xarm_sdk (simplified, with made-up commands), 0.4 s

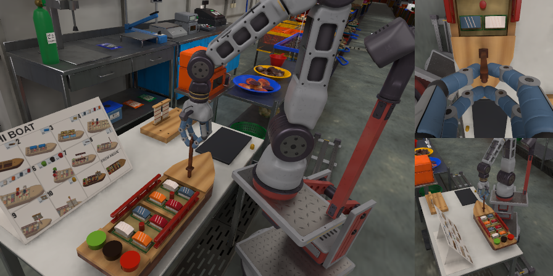R 522 -172 1031, 0 -1 -100, 51 -86 1, 4, tips 18 -9 146, 18 11 147, -18 5 145, -18 -5 145. Base. Camera 915 474 1507, -48 -71 -52, -85 51 10
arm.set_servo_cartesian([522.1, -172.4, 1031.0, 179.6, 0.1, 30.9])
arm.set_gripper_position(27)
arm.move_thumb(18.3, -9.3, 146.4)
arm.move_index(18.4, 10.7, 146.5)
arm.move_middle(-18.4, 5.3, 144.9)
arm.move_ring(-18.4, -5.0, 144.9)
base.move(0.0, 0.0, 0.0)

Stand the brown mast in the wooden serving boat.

arm.set_servo_cartesian([522.1, -172.3, 1031.0, 179.6, 0.1, 30.9])
arm.set_gripper_position(132)
arm.move_thumb(18.3, -18.7, 146.6)
arm.move_index(18.4, 19.8, 146.8)
arm.move_middle(-18.4, 15.4, 146.3)
arm.move_ring(-18.4, -15.2, 146.3)
